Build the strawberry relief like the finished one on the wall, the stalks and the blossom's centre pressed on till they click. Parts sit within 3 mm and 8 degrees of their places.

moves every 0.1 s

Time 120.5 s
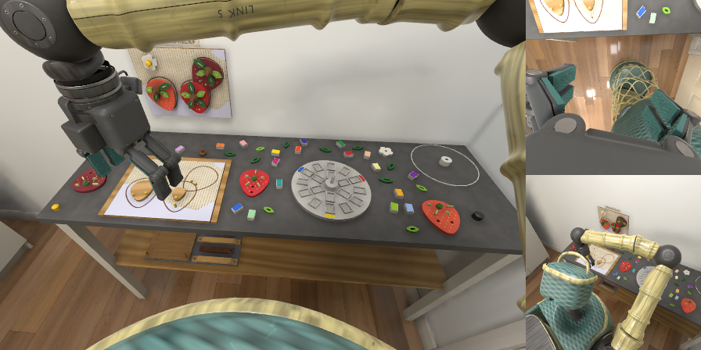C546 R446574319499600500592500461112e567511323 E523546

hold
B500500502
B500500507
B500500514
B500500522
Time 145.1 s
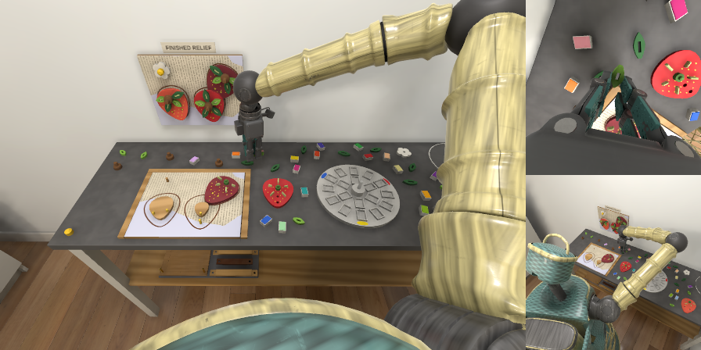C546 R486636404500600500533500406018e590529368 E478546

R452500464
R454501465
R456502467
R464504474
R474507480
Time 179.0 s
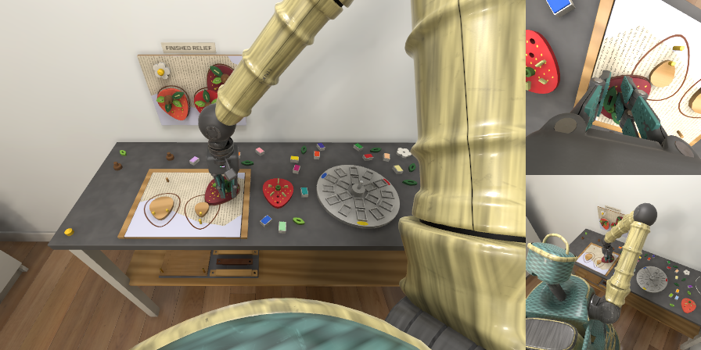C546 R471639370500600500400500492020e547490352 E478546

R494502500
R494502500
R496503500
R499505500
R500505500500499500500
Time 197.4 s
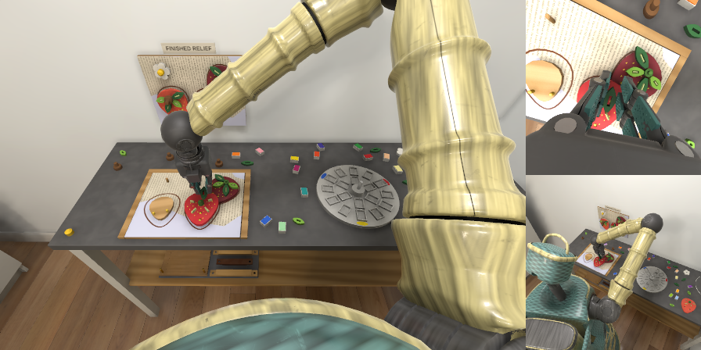C546 R453635370498598521600500510020e553512368 E478546

R500500500500500500500
hold
hold
hold
hold
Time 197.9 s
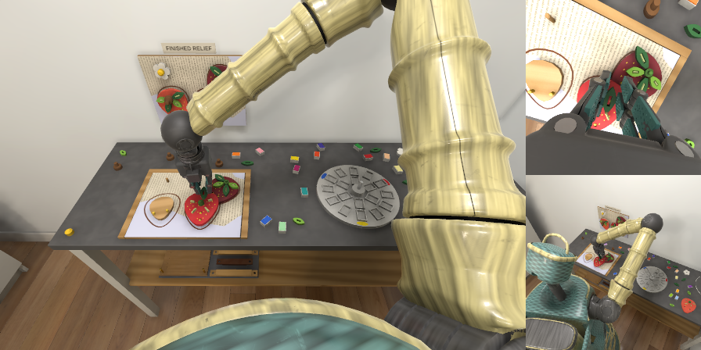C546 R453635370498598521600500510020e554512368 E478546

R498500503
R495501506
R493502507
R493503506500501500500
R496505504
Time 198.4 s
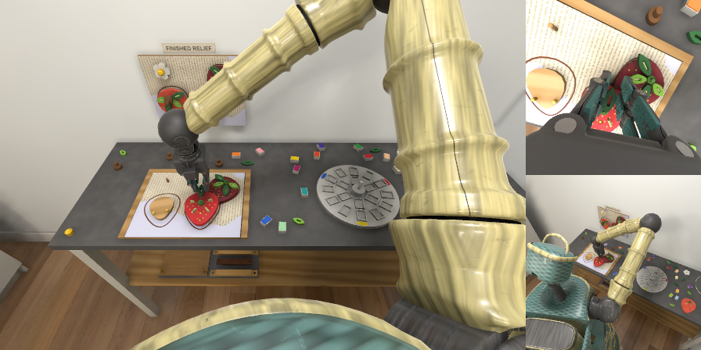C546 R450636373498598521600500509020e552513368 E478546

R499507501
R499506500
R499505499
R499504499
R500504500
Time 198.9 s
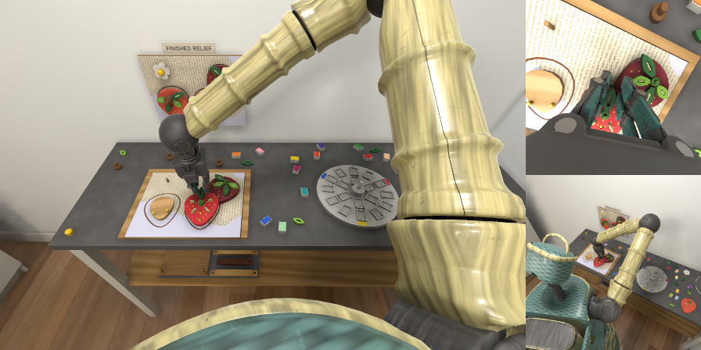C546 R450639373498598521600500509020e550515369 E478546

R500504500
R500504500
hold
hold
R500500499
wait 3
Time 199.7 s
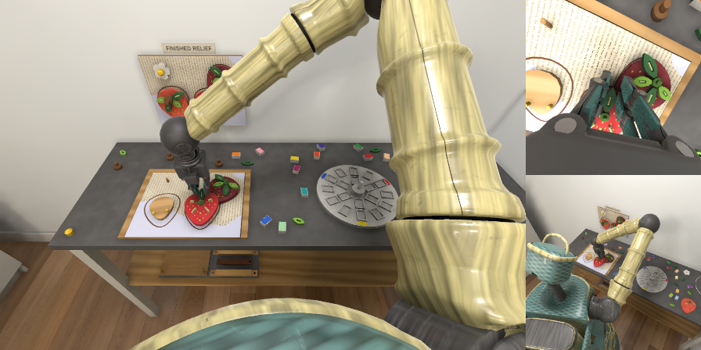C546 R450641373498598521600500509020e549515370 E478546

R500500500500500500510
R500500500500500500505
hold
hold
hold
hold
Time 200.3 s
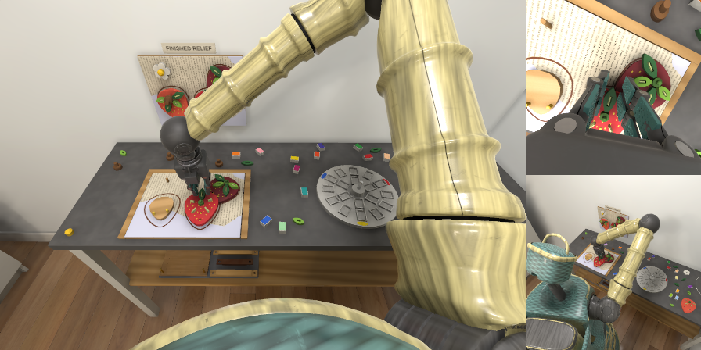C546 R450641373498598521600500509025e549516370 E478546

R500497500
R500492500
R500486498
R500481496
R504482497500500500504
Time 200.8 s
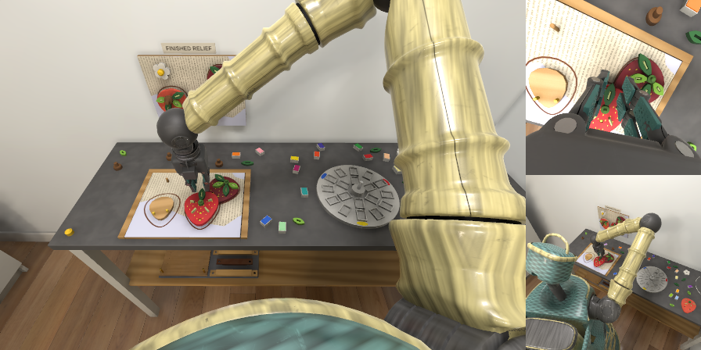C546 R450634372498598521600500509025e551513368 E478546

R512488500500501500500
R526494505499503500500
R543498509498505500500
R557500512498506500500
R564500514498507500500
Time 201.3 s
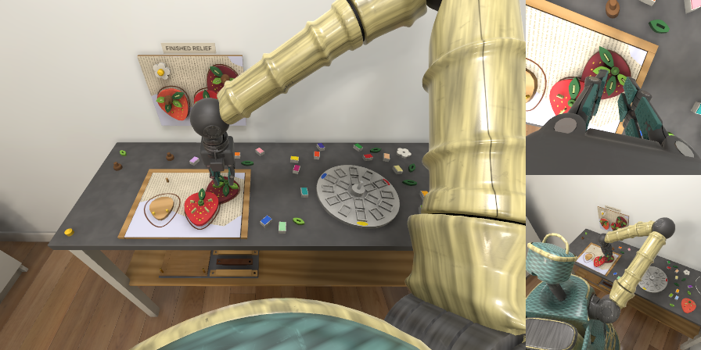C546 R472632376499598519600501501029e571512365 E478546

R566500513498508499500
R566500513498508499500
R567500514498508499500
R568500514498508499500
R568500514498508500500e569524470
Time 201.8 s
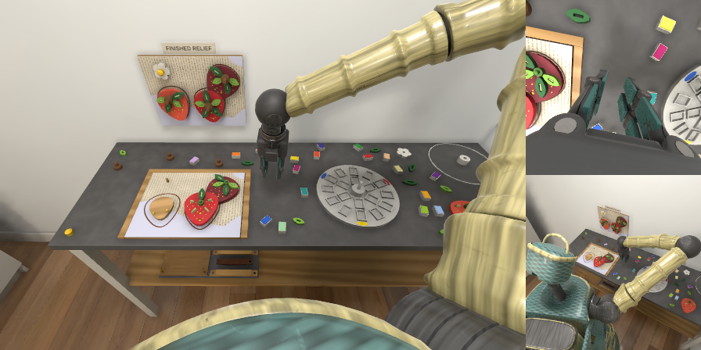C546 R508632384501599515599501487029e608518354 E478546

R568500514498508499500e568528467
R568500514498508499500
R566500515497508499500
R566500514497508499500
R567499515498508499500
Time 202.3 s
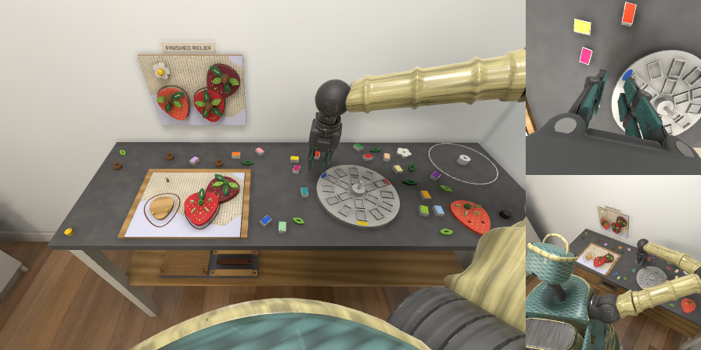C546 R545632391502600509596501472029e642537334 E478546

R565500514499507499500
R561500513499507499500e539559464
R557499512498507499500
R554500512498506499500
R552500512498506499500
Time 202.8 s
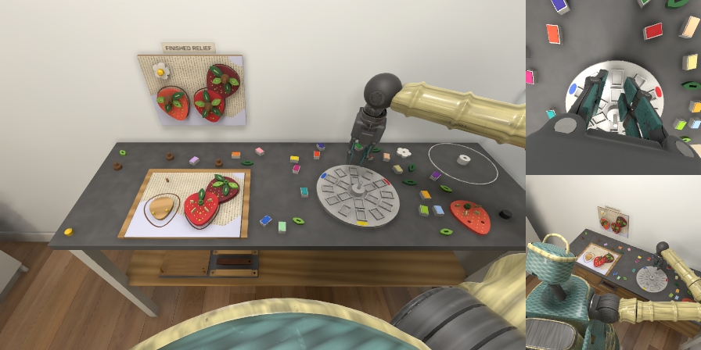C546 R576632398501600506592501461029e663571314 E478546

R553500512499507499500e510556478
R557499512499507499500e507545478
R565498512498508499500
R563498512498507500500
R556499512499507500500
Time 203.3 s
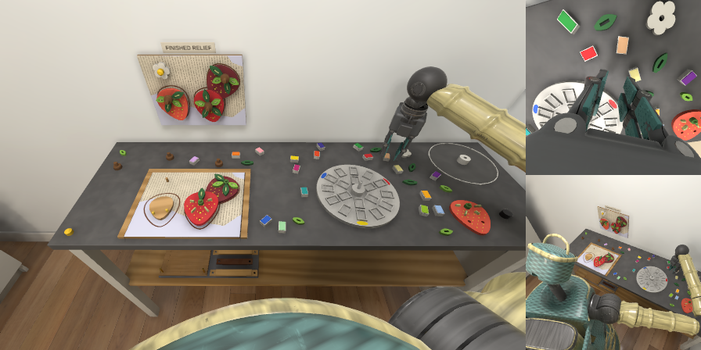C546 R607632404500600503587501450029e666597301 E478546

R550499511499506499500e503506489
R544498509499505499500e504496491
R537497508499505499500e504489494
R530499507499504499500
R521502506
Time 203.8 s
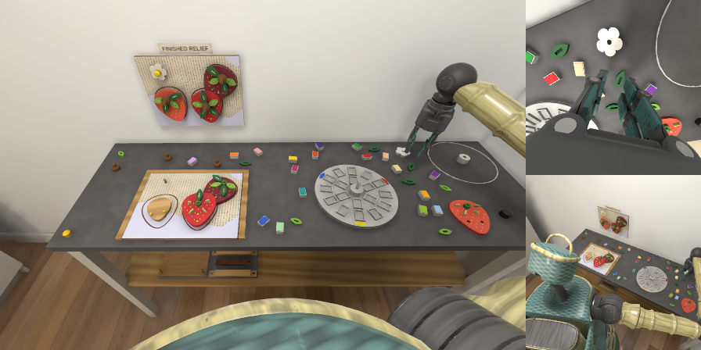C546 R626633408499600500582501443029e665598296 E478546

R515508503500502499500
R509512501
R505513500500501499500
R501509500500501499500
R498504499
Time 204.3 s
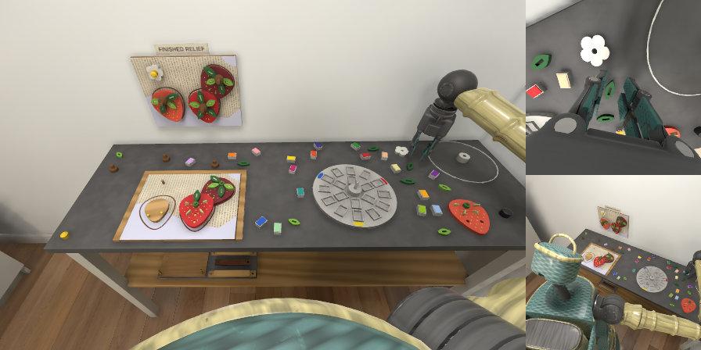C546 R629640408500600500581500441029e662599294 E478546

hold
hold
hold
hold
hold
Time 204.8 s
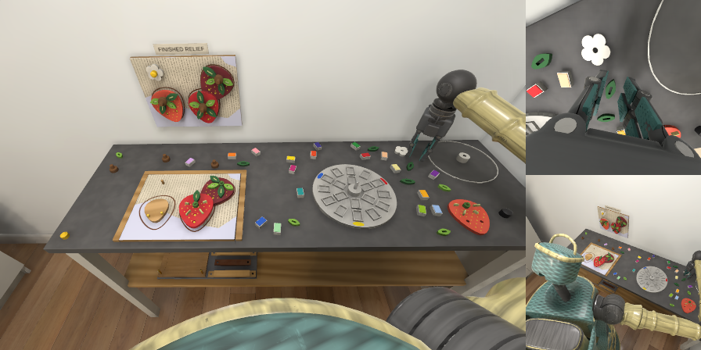C546 R628640408500600500581500441029e662599293 E478546

hold
hold
R500501500
hold
R500502500
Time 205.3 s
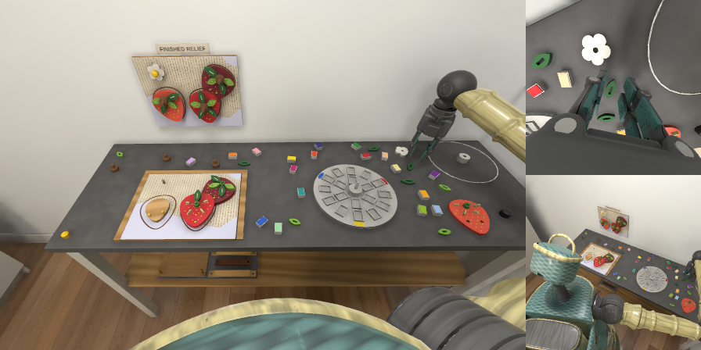C546 R629640408500600500581500441029e663599294 E478546

R500503500
hold
hold
hold
R500501499
R500502499
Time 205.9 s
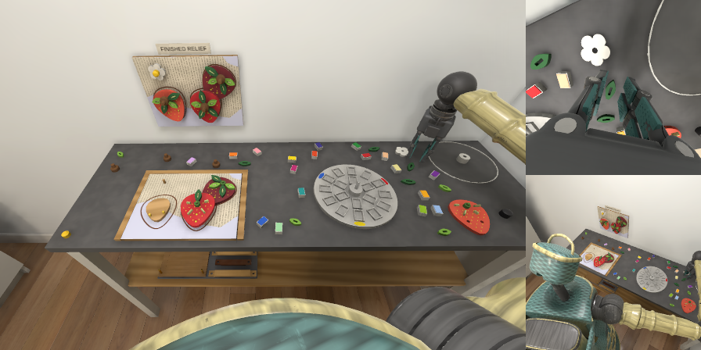C546 R630640408500600500581500441029e664599294 E478546

R499504499
R499505500
R499506500
R499507499
R499508498
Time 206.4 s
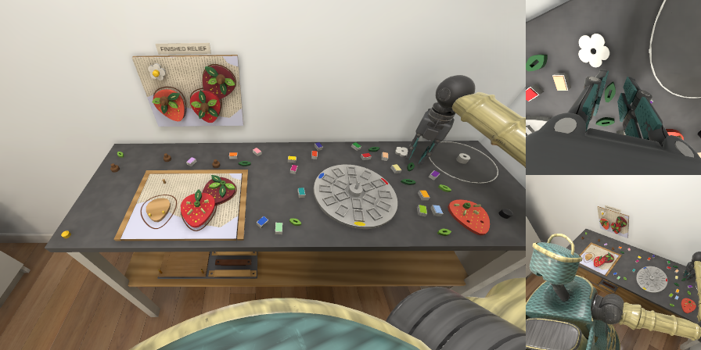C546 R630643409500600500581500441029e664599294 E478546

R499508498
R498508499
R498509499
R499508499
R499507499
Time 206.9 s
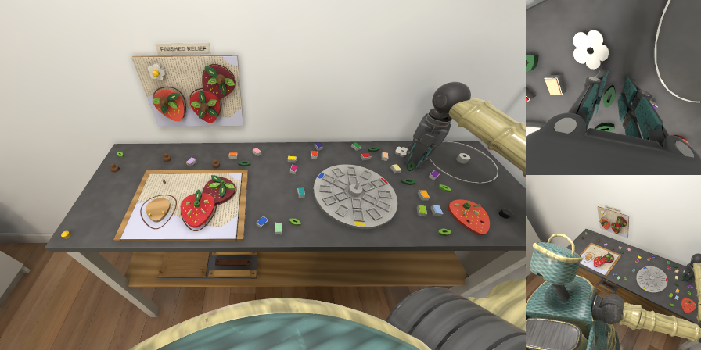C546 R630648408500600500581500441029e664600293 E478546

R499506499
R499505499
R498504500
hold
R499502499
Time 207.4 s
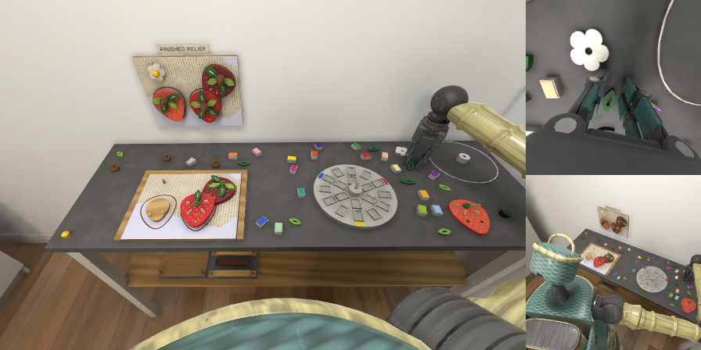C546 R630650408500600500581500441029e664600293 E478546

R499502499
hold
hold
R499502499500500500485
hold
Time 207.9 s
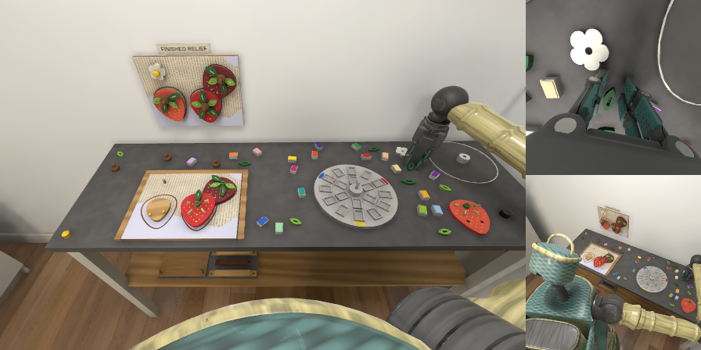C546 R630650408500600500580500441028e665601293 E478546

hold
R500502500
hold
R501502499500500500493
R500502500500500500504
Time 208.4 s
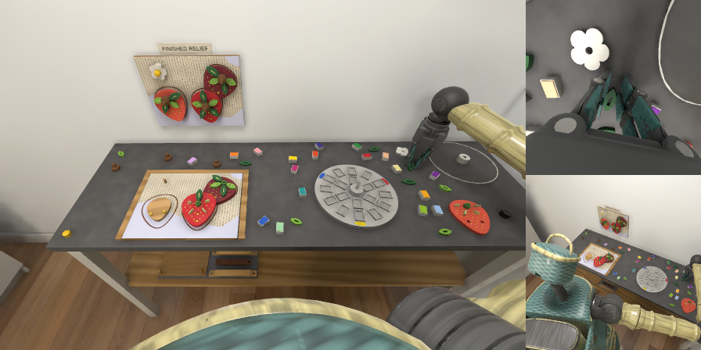C546 R631650409500600500580500441020e666601293 E478546

hold
hold
hold
hold
R500496500
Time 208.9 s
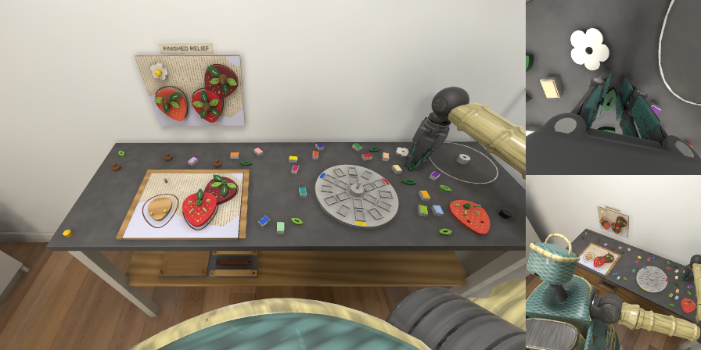C546 R632650409500600500580500441020e666600294 E478546

R500489500
R500479499
R499471499
R495467498500501499500
R489467496500502499500
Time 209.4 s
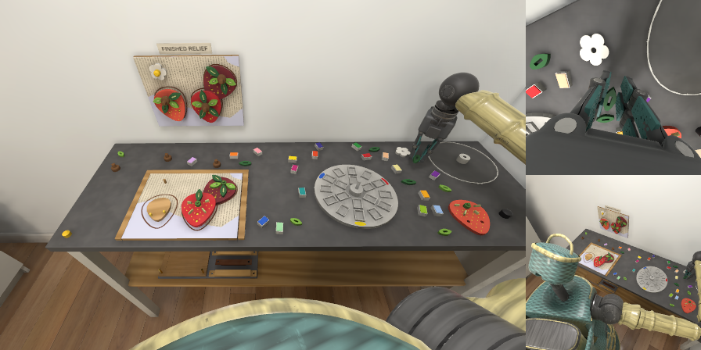C546 R631638408500600501580501440020e665599294 E478546

R479471493499505500500
R468476489499508500500
R454484484500512500500
R445492480500516500500
R437497478500518500500
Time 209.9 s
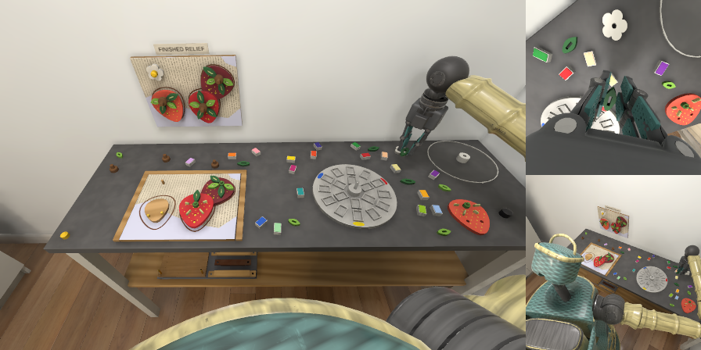C546 R613629402500600501570500429020e662595296 E478546

R433499477500519500500
R431500477500519501500
R431501477500519501500
R432501478500520502500
R433501478499520502500
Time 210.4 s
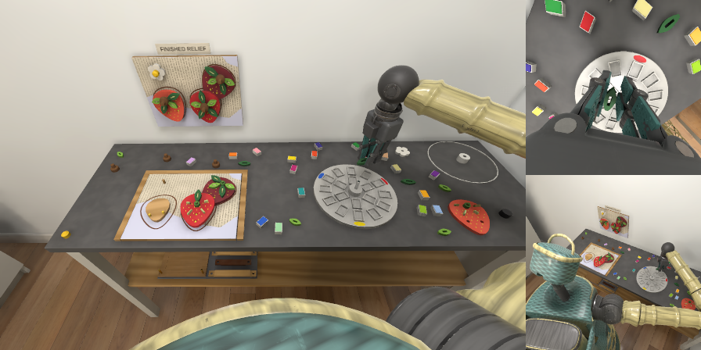C546 R575628389502600501537500407020e661580308 E478546

R435502478499520502500
R435502479500520502500
R436503480500520502500
R438503480500520502500
R438503479500520502500
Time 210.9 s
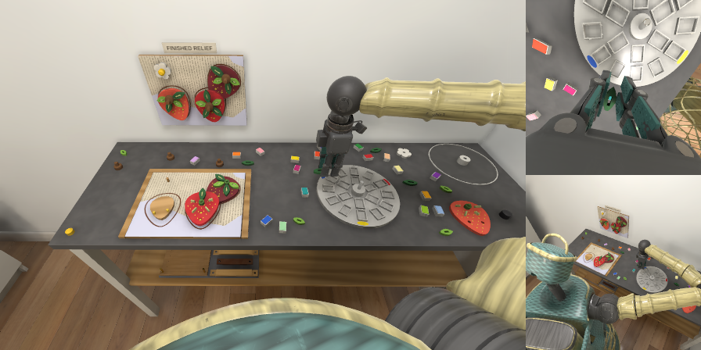C546 R543628378502600501500501400020e651552329 E478546

R435501478500520502500
R431499477500519502500
R430499476500519501500
R431500477500520501500
R433501478500520502500
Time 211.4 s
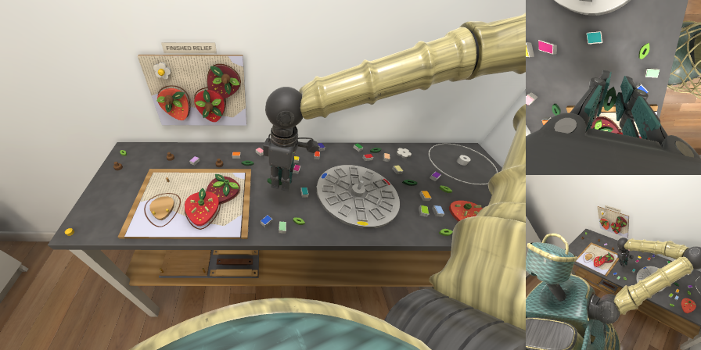C546 R507628366502600501464501407020e617526352 E478546

R433501478500520502500e428474530
R431501477500520502500e426479526
R433506478500519502500
R439513480500518501500
R450517484500515501500
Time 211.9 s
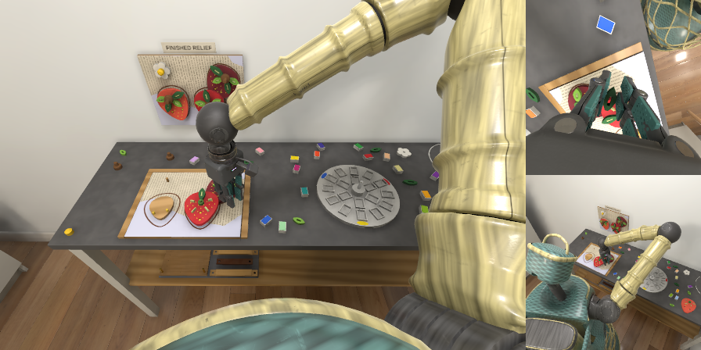C546 R472631354501600500434501425020e576514365 E478546

R461519488500511502500
R476513493500506502500
R488507497500503501500
R495503500
hold
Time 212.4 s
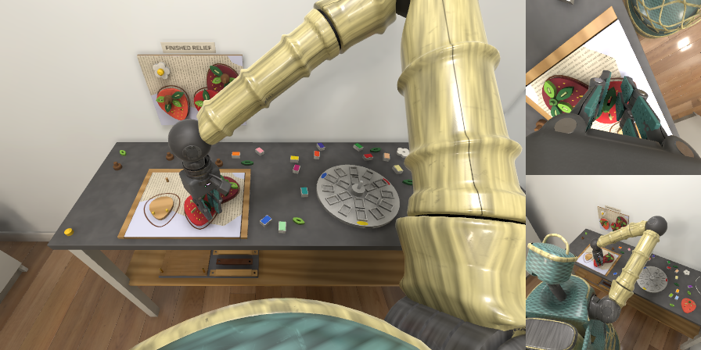C546 R460637350501600500426501433020e560514368 E478546

hold
hold
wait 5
R500498500
hold
hold
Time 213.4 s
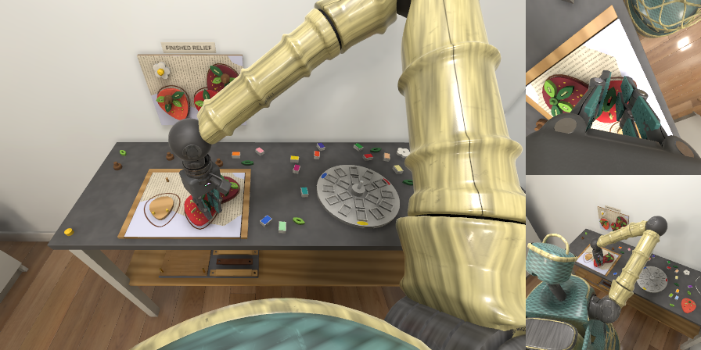C546 R460637350500600500426500433020e560514368 E478546

R499500500
hold
R499500499
hold
hold
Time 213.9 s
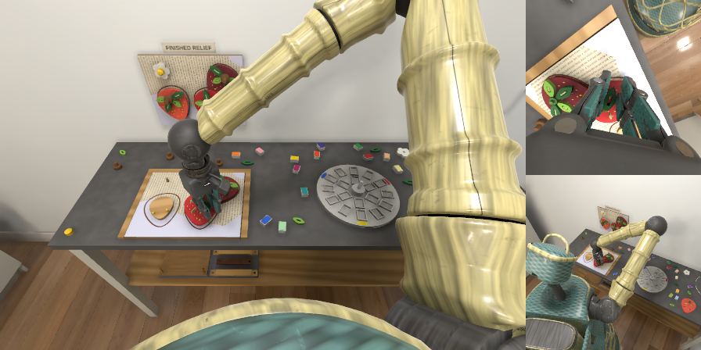C546 R460637350500600500426500433020e560514368 E478546

hold
R499502500
R499504500
R499505499
R499505499
R500505499
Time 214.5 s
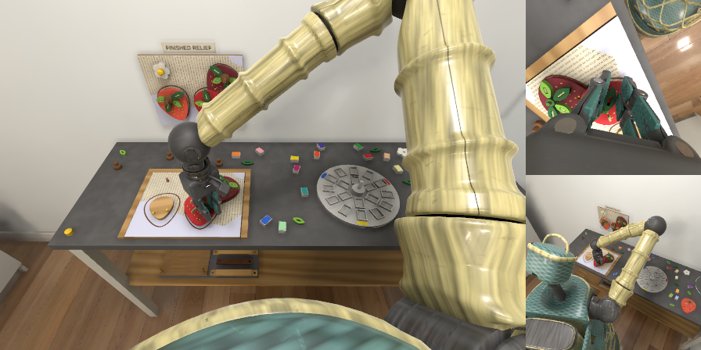C546 R460639350500600500426500433020e559515369 E478546

R500505500
R500504500
R500504500
R500504500
R500504500
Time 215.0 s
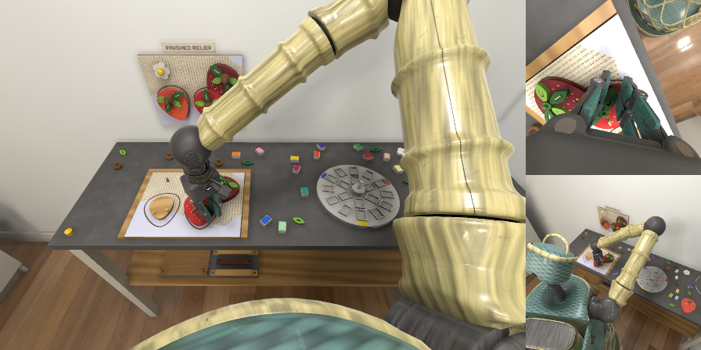C546 R460641350500600500426500433020e558516370 E478546

hold
hold
hold
R500500500500500500510
R499500500500500500505
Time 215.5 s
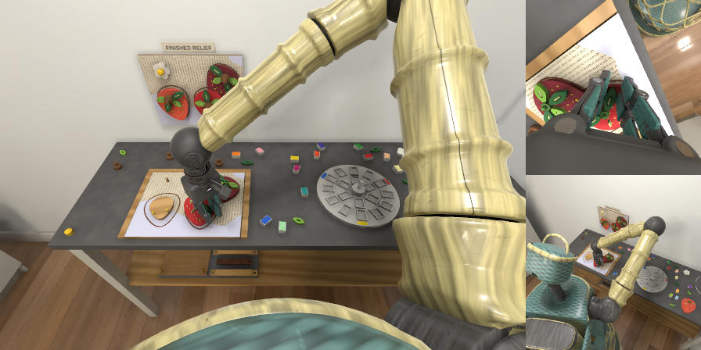C546 R460642350500600500426500433028e558517370 E478546

hold
hold
R500497500
R500492500
R500486499
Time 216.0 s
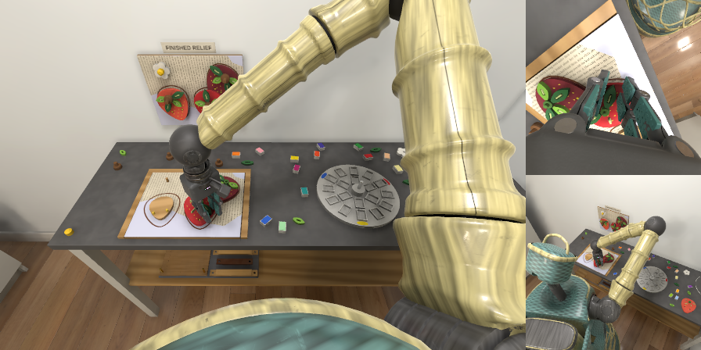C546 R460639350500600500426500433025e558516369 E478546

R500480499
R504480502500499500504
R511486506500498500500
R525493513499496500500
R540498522499492499500e551512497
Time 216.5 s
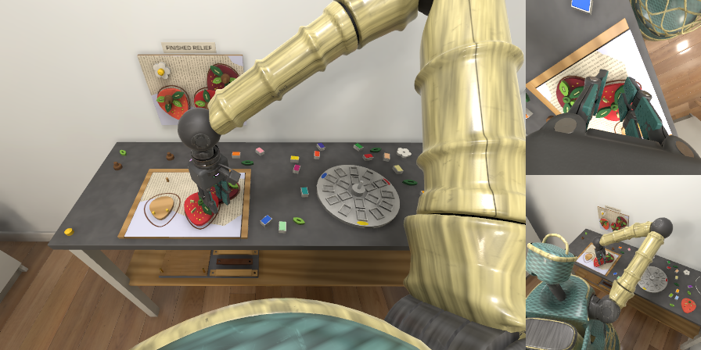C546 R465632353500600500428500431029e568513367 E478546

R553499529499489499500
R561500532499488499500
R563500533499487499500
R563500533500487498500
R563500534500487498500e562523476
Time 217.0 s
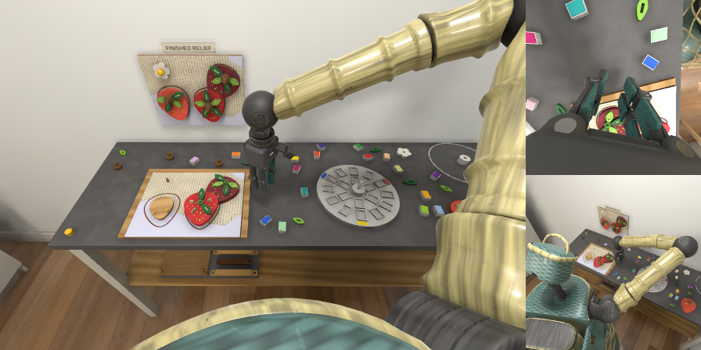C546 R500632372501600499447500415029e605524358 E478546

R563500534500487498500e559526474
R565500534500487497500e555527472
R564499535500487497500
R563500535500487498500
R563500534500487498500
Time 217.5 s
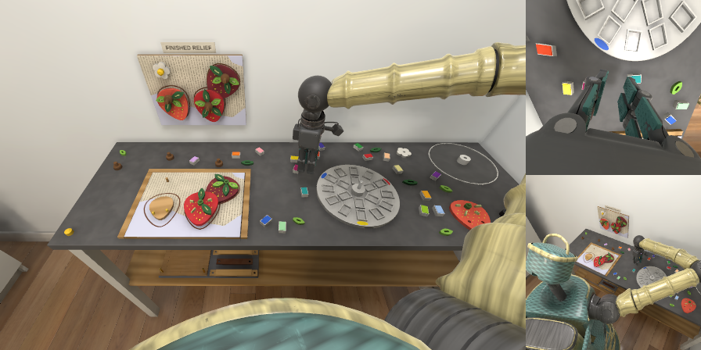C546 R535632390503600498470499405029e635539342 E478546

R563499534500487497500
R563499535500487497500
R563499535500487497500
R564499535501487497500
R562500535501487498500
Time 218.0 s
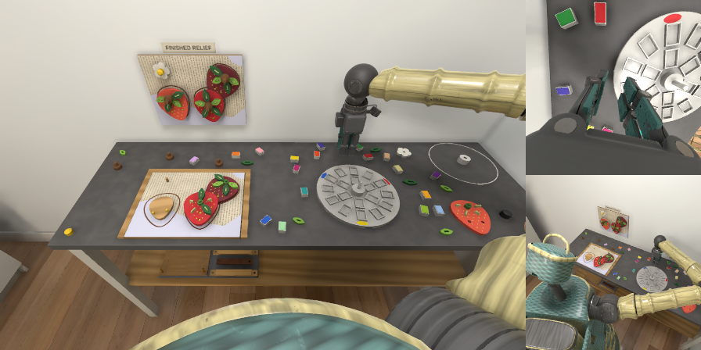C546 R570632409507600499494500400029e651554328 E478546

R562500535500487498500
R560499534500488497500
R557498532501489497500
R550501528501490498500
R543506522501491498500
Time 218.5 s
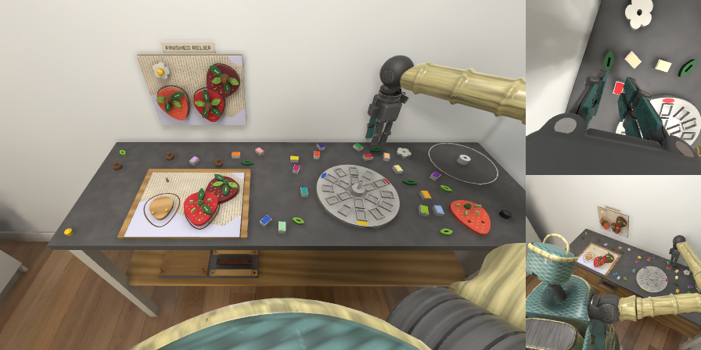C546 R600633425508600501515499401029e657562322 E478546

R533510518501493498500
R521513514501495498500
R512511509501497498500
R505506504
R500501501
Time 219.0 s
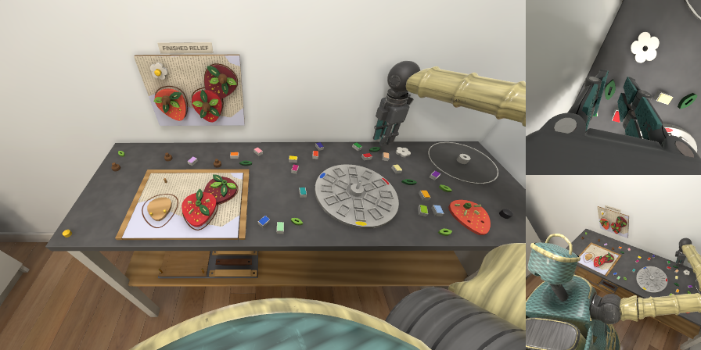C546 R608640430510600502522500402029e654563322 E478546

hold
hold
hold
hold
hold
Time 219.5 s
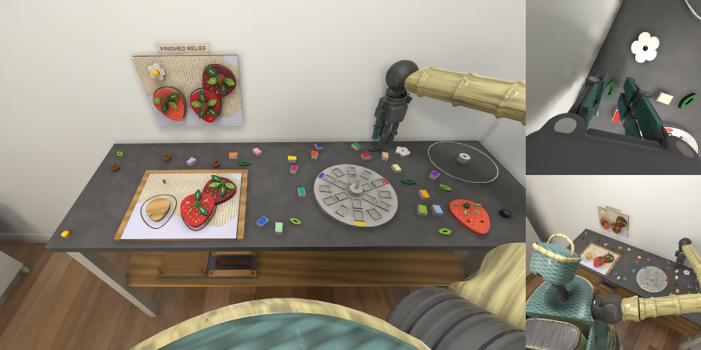C546 R606639429510599502522500402029e652562321 E478546

hold
hold
hold
hold
hold
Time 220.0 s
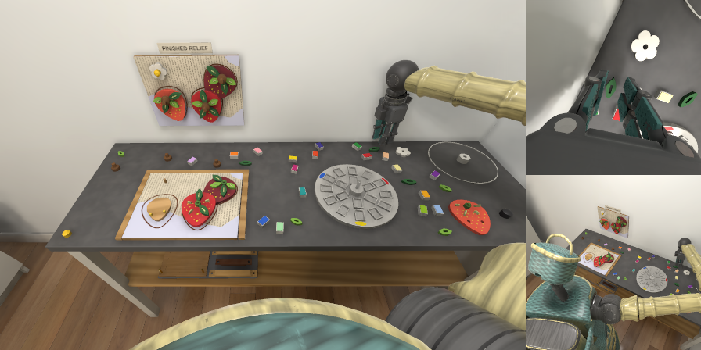C546 R607639430510599502522500402029e654562322 E478546

R502503499
hold
hold
hold
R501502500
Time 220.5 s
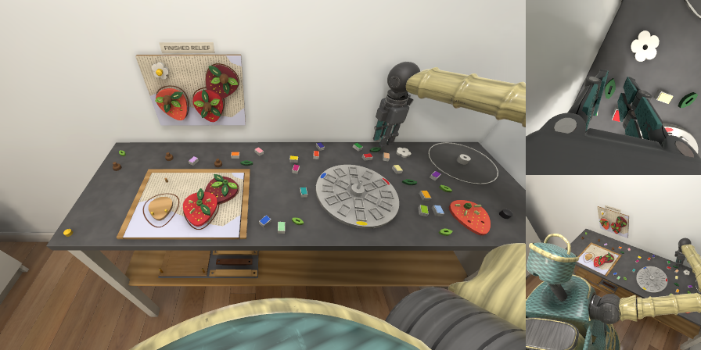C546 R609639430510599502522500402029e656563322 E478546

R501502500
R501504500
R501505500
R501506499
R501506499
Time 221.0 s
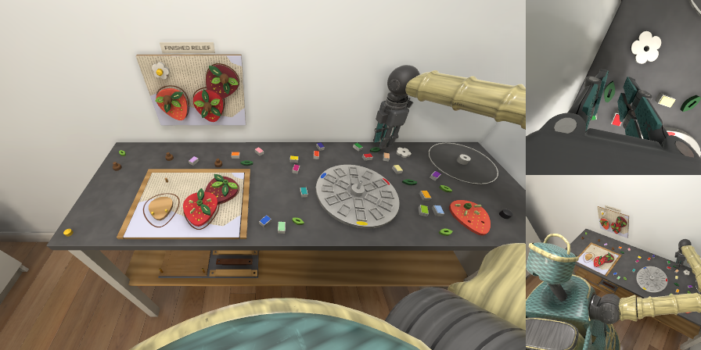C546 R610642430510599502522500402029e656563322 E478546

R501507500
R500507500
R500507499
R500507499
R499507499500501500500
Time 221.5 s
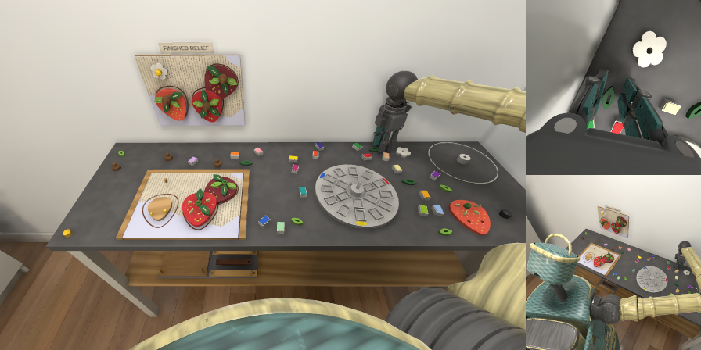C546 R610647430510599502522500402029e654564322 E478546

R498506499
R498505499
R498504499
R498503499
hold
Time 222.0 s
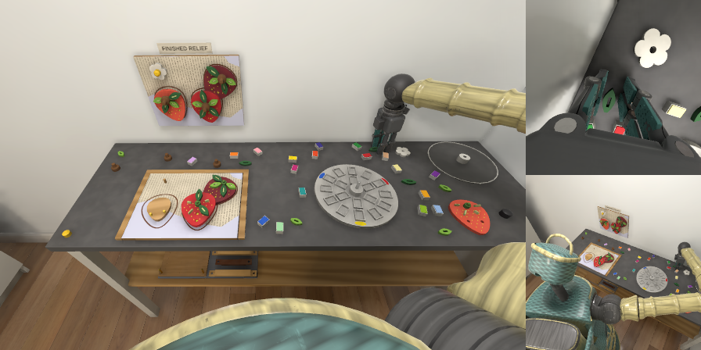C546 R609649430510599502521500402029e653563323 E478546

hold
R499503499
hold
hold
R500502499500500500485
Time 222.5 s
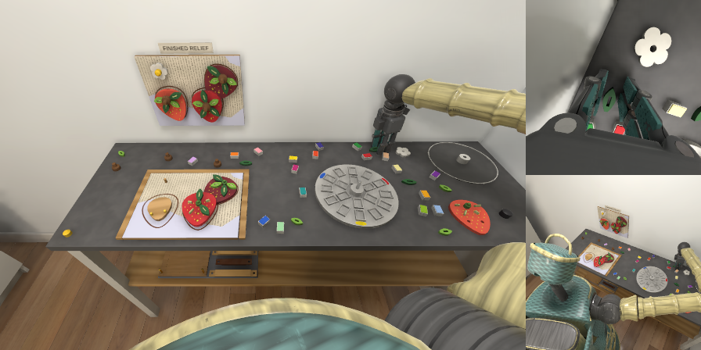C546 R609649430510599502521500402029e654563323 E478546

hold
hold
hold
hold
R501502500500500500493
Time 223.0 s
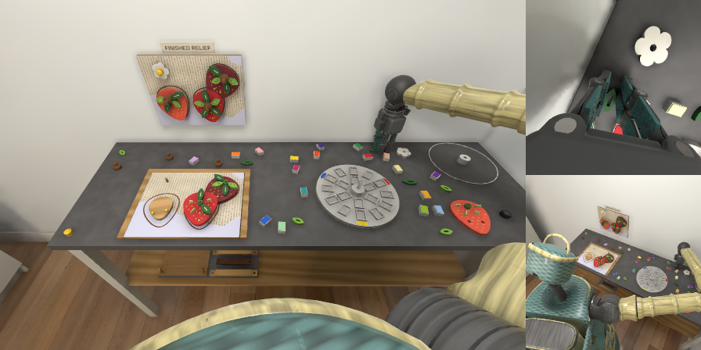C546 R611649430510599502521500402020e656564323 E478546

hold
R501502500500500500504
hold
hold
hold
